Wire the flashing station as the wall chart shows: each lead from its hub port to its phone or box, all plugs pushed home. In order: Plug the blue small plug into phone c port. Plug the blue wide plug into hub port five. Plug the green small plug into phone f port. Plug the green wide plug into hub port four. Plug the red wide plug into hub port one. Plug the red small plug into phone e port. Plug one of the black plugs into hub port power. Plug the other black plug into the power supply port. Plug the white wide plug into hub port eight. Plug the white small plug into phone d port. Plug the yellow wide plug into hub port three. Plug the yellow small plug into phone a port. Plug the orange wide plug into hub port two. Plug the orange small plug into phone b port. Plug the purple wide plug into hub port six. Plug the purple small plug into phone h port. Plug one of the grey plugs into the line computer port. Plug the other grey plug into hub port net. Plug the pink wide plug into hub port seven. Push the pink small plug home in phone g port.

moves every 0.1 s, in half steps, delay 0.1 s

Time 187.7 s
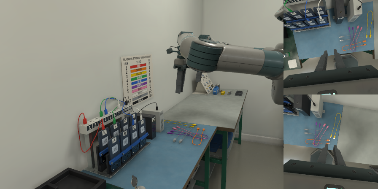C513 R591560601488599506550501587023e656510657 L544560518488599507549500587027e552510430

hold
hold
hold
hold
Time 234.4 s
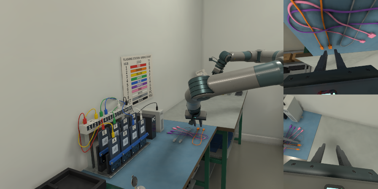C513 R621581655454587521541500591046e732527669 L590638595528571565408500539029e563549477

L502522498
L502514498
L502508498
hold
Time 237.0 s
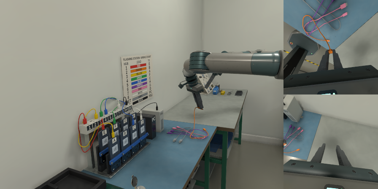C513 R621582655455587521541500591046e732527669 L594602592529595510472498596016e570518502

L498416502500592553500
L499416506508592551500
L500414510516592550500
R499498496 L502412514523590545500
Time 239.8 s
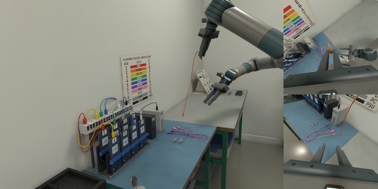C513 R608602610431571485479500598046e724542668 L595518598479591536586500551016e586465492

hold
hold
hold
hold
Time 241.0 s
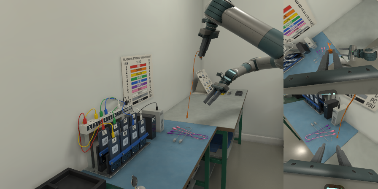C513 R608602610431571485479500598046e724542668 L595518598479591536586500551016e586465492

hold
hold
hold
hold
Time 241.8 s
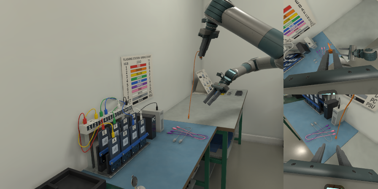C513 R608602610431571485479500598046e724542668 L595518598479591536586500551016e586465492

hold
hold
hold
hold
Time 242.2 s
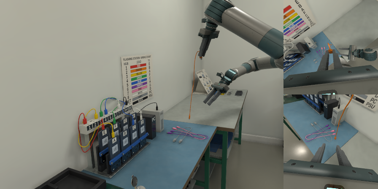C513 R608602610431571485479500598046e724542668 L595518598479591536586500551016e586465492

hold
hold
hold
hold
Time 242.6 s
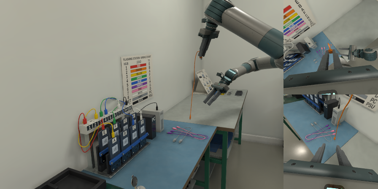C513 R608602610431571485479500598046e724542668 L595518598479591536586500551016e586465492

hold
hold
hold
hold
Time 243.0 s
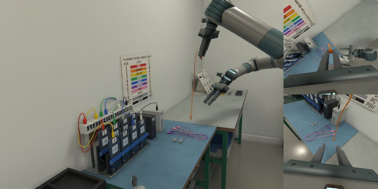C513 R608602610431571485479500598046e724542668 L595518598479591536586500551016e586465492

hold
hold
hold
hold
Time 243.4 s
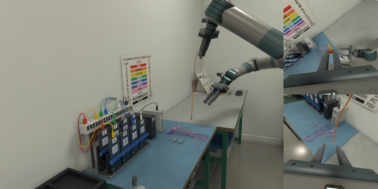C513 R608602610431571485479500598046e724542668 L595518598479591536586500551016e586465492

hold
hold
hold
hold
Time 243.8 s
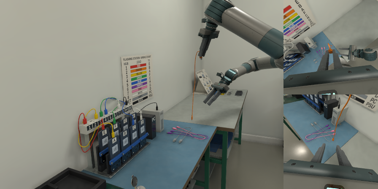C513 R608602610431571485479500598046e724542668 L595518598479591536586500551016e586465492

hold
hold
hold
hold
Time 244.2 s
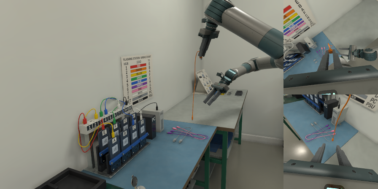C513 R608602610431571485479500598046e724542668 L595518598479591536586500551016e586465492

hold
hold
hold
hold
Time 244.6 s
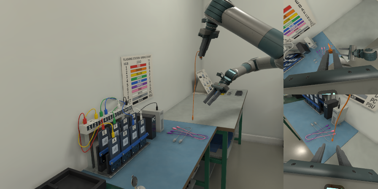C513 R608602610431571485479500598046e724542668 L595518598479591536586500551016e586465492

hold
hold
hold
hold
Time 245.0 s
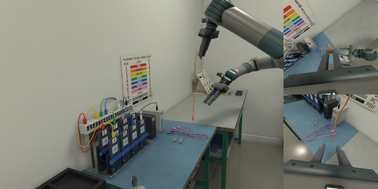C513 R608602610431571485479500598046e724542668 L595518598479591536586500551016e586465492

hold
hold
hold
hold
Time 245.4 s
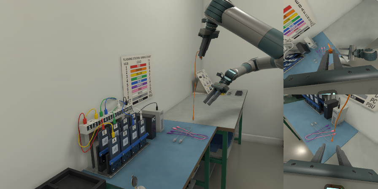C513 R608602610431571485479500598046e724542668 L595518598479591536586500551016e586465492

R495506493502506498500
R488518488501516496500
R476536477501530492500
R465552471502544488500
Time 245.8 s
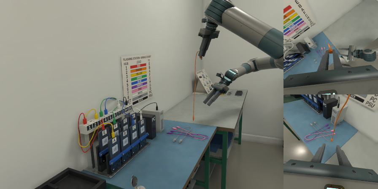C513 R607603610431571487482500598046e722543667 L595518598479591536586500551016e586465492

R453566469501556484500 L499498496502500500500
R447572472500564484500
R444572480498564484500
R448568490498558486500
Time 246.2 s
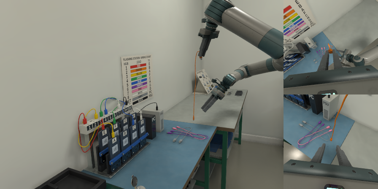C513 R599616605438578510517501599046e694559659 L595518598479591536586500551016e586465492

R452554501498542490500
R455538507499528494500 L504498497
R457522513
R462514514498506500500
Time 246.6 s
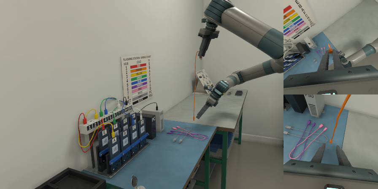C513 R591625605447582522539500592046e684565653 L595518598479591536586500551016e586465492

R472508513
R481504507
R490500502
hold
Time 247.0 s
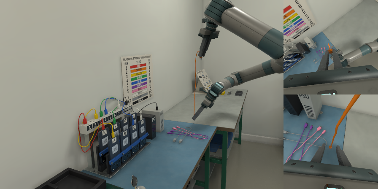C513 R585627607447582523542501591046e681565651 L595518598479591536586500551016e586465492

R500498498
hold
hold
hold
R505500495501496506500
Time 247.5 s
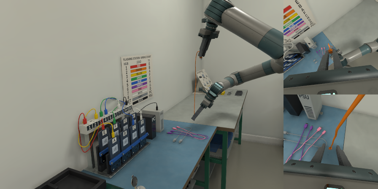C513 R584627607447582523541501591046e681565651 L595518598479591536586500551016e586465492

R509500493499494508460
R511500492499494508460
R505498495501496504475
hold
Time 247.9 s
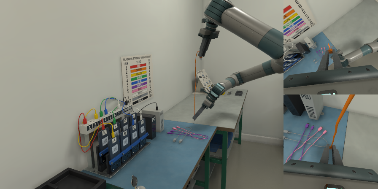C513 R586628607443580521539503592012e684567652 L595518598479591536586500551016e586465492

hold
hold
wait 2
R505488503 L480496499
R510476511 L449492500
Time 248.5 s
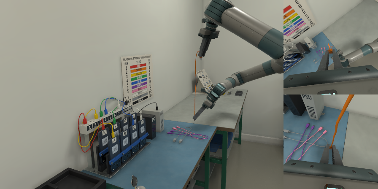C513 R586628607443580521538503592012e684567652 L595518598479591536586500551016e586465492

R516454524502502498500 L405490499500498500500
R522434535503502495500 L373488490502494502500
R531414540 L367492462505488503500e467522459
R536400539501504496500 L378498430507478505500e467512432
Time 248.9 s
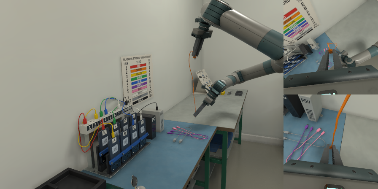C513 R588621610444580522539502592012e686562655 L581517598479591536586500552016e583469490

R540390536502506498500 L403502396507470507500e469504404
R541384532502506498500 L422508375507464507500e473502389
R537384529500506500500 L435516366507464507500e478504382
R532384525500506500500 L441528366507466507500
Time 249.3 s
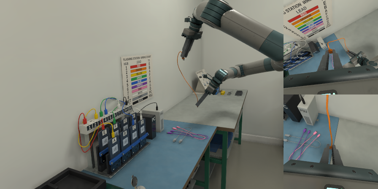C513 R595601618446580524542500591012e693548661 L561517580468588536575500567016e577469469

R519388517 L446550375505472507500
R508392511 L452568384505478507500
R496396503 L457588393505484507500
R490398500500498498500 L460598399507488509500e479556404
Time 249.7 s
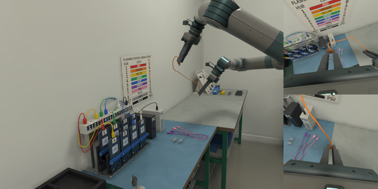C513 R598584621446580525543501590012e694540663 L552525561460585533564500577016e574473454

R487404496 L463600405505490507500
R487410496 L468590414505492507500
R491430495500498502500 L475570433505494505500
R493448497 L484550452503496504500
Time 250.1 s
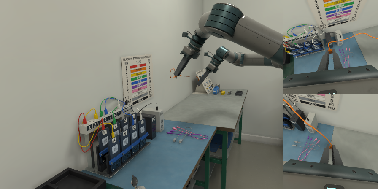C513 R596567621447581524542501591012e691530663 L545542545453582534558500581016e571483437

L492526473
R500486500
R502496500500500500500
hold
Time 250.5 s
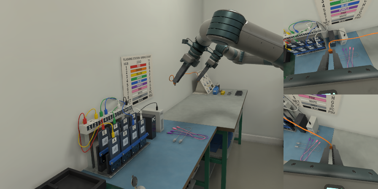C513 R595561621446581524542501591012e690527663 L543549538451581534557500582016e570488431

hold
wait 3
L504498501
hold
hold
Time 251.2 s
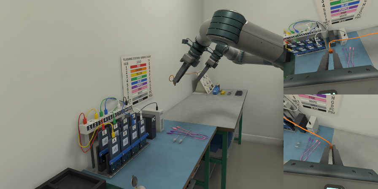C513 R595561621446581524542501591012e690526663 L543549538451581534557500582016e570488431

L502498500
L502498500
hold
hold
B501502500
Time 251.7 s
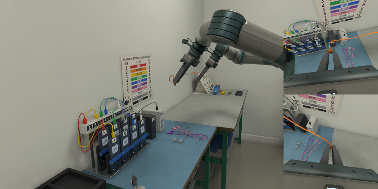C513 R595561621446581524542501591012e690527663 L543549539452581534557500582016e570488431

B503510500
B506520500
B509531500
B512540501
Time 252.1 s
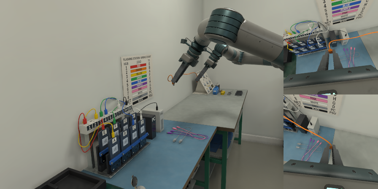C513 R590561616446581524542501591012e684527657 L538548534451581533557500582016e564488425

B514548501
B516554501
B518559501
B519562501
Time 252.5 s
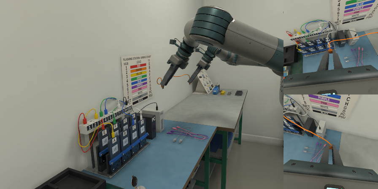C513 R571561598446581524541501591012e666527640 L519549516451581534557500582016e547488408

B519563500
B519562501
B518559501
B516554501
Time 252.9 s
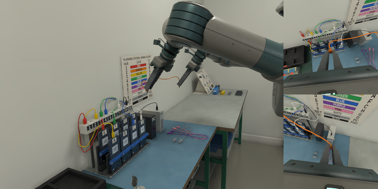C513 R552561580446581524541501591012e650527625 L501549497451581534557500583016e531488393

B514549501
B512541501
B510532500
B507522500
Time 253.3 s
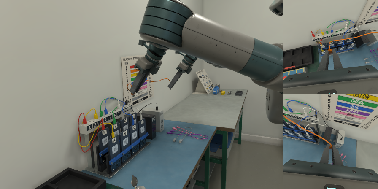C513 R536561563446581524541500591012e631526607 L484549481451581534556499583016e513488374

B504512500
hold
hold
hold
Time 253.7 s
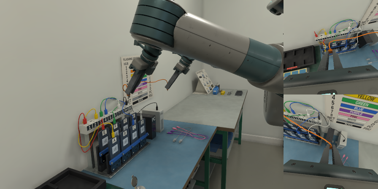C513 R534561562446581524541501591012e629526604 L482549479451581533556500583016e510488372

hold
hold
hold
hold
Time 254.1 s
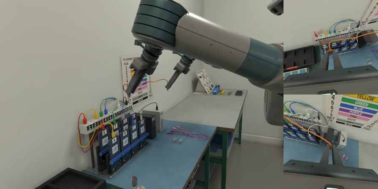C513 R534561562446581524541501591012e628527604 L482549479451581533556500583016e510488372

hold
R491496497 L488500502
R477492494500498502500 L467504507500498502500
R449486488503494504500 L433512512503496504500
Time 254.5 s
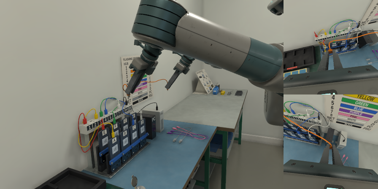C513 R533560561446581524541501591012e627526604 L480549480451581533556500583016e510488373

R427480485503492504500 L406518519505494507500
R410476482503490506500 L382522522505492509500
R402472481503490506500 L371522526505492509500e482530539
R402472479503488508500 L369524527505492509500e481530546
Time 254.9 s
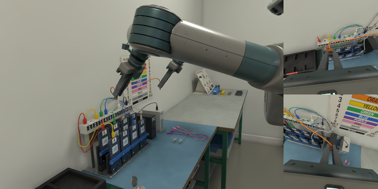C513 R520558559443580522537500593012e620526601 L464552483448579533553500585016e508492375

R408476480503490508500 L376526525505494509500e481532547
R427486483503492508500 L396534522505494509500
R448498488501494506500 L422544518503496508500
R473510494501496504500 L450556514
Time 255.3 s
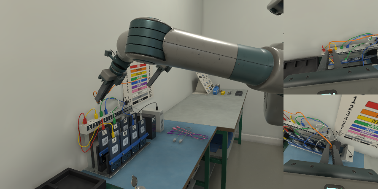C513 R505555556440577520531500595012e609524595 L444558488443576533550500587016e505497383

R490520498 L469562511
R500524500 L481564511
R502522500 L487562508
R502518500 L491550505
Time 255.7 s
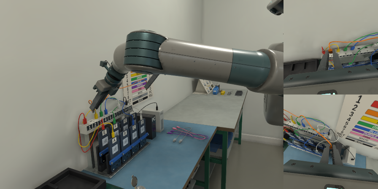C513 R502559555438576519530500595012e608527594 L437570490442575533549500587016e502506387

R502512500 L494534503
R504506499 L498518502
hold
hold
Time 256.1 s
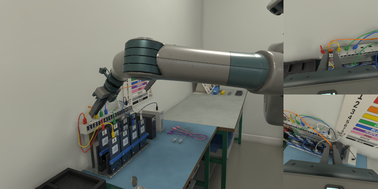C513 R502561555439577519530500595012e608528594 L436575490442575533549500587016e501508388

hold
hold
L500506500
L496512503
L492516503
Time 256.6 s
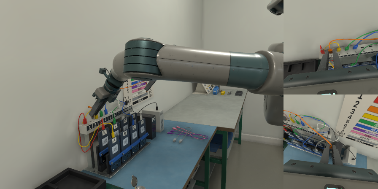C513 R502561555439577519530500595012e608528595 L436576491442575533549500587016e501509389

L491514505
L491510505
L493506505
L495502505
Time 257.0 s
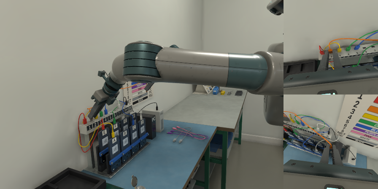C513 R502561555439577519530500595012e608528595 L434579492442575533550500587016e501510390

L496502503
L500504500
L500508500
L500514500502498502500
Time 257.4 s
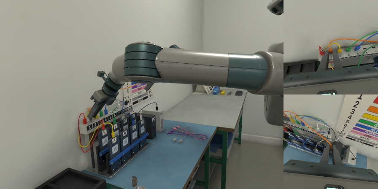C513 R502560555438576519530500595012e608528595 L433579492442574533549500587016e501511391

L500516500503498504500
L502522500503500504500
L502528500503500504500
L502528500503500504500
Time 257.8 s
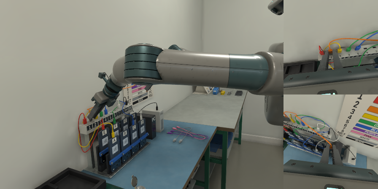C513 R502560555438576519530500595012e608528594 L433580492439572534549500587016e501513390

L502528500502502502500
hold
L502520500500500500500
hold
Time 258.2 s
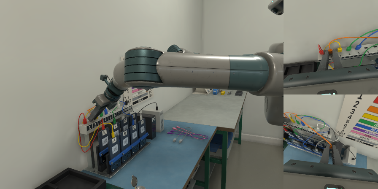C513 R502560555438576519530500595012e608528594 L433581492438570535549500587016e500514389

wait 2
L502514500
L504508499e500496510
L504502499e501492506
L504498499
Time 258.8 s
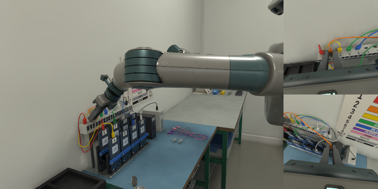C513 R502561555439577519530500595012e608528594 L434581492437569535549500587016e501514389

L504496499
L504494499
hold
hold
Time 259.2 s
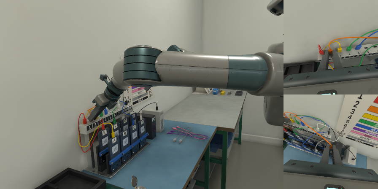C513 R502561556439577519530500595012e608528595 L433581492438570535549500587016e501513389

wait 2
L504496499500500500511
hold
L504498499
L502502500
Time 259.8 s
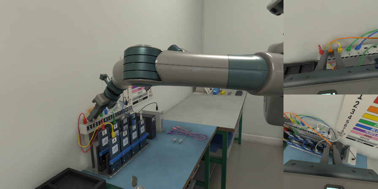C513 R502560555439577519530500595012e608528595 L434581492438570535549500587027e501513389

L502500500
L506494497
L511484494
L522470488
